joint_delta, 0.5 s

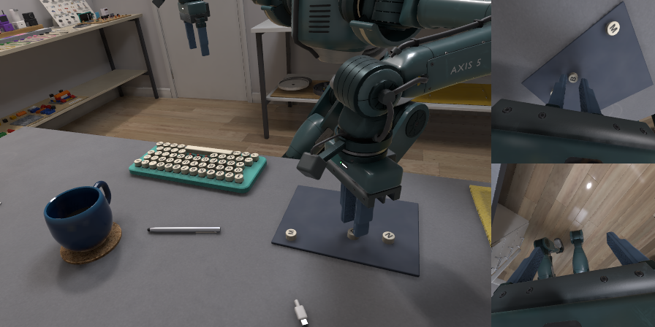R joints 108 46 -88 116 -72 98 -109, 382 -166 186, 0 0 -100, 0 -100 0, 110. L joints 102 88 -108 99 90 -84 3, 375 504 37, 0 0 -100, -12 -99 0, 23. Torso joints 251. Base. Camera 648 794 385, -30 -80 -52, -91 41 -10

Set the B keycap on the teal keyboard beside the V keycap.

L486497492497497521501500 B500500500
